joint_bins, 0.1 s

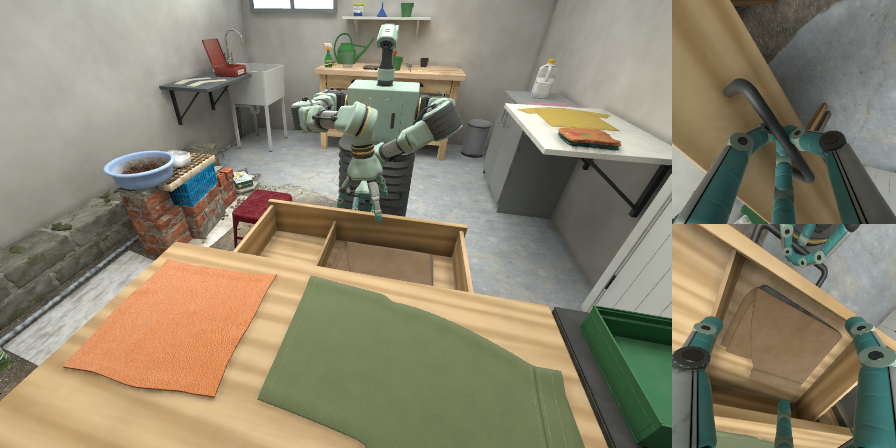R joints 97 3 -82 56 -123 115 107, 598 31 902, 0 14 -99, 1 99 14, 142, tips 0 -82 147, 71 41 147, -71 41 147. L joints 102 3 -127 124 -165 95 -73, 474 6 749, 65 0 -76, -76 0 -65, 0, tips 0 7 145, 5 -3 146, -4 -3 145. Torso joints 218. Base. Camera 1364 119 1358, -80 -19 -57, -24 97 1

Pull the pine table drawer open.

128 128 128 127 128 128 128 255 128 128 128 128 128 128 128 128 128 128 128 128 128 128 128 128 75 128 128 128 128 128 128 128 128 128 128 123 128 128
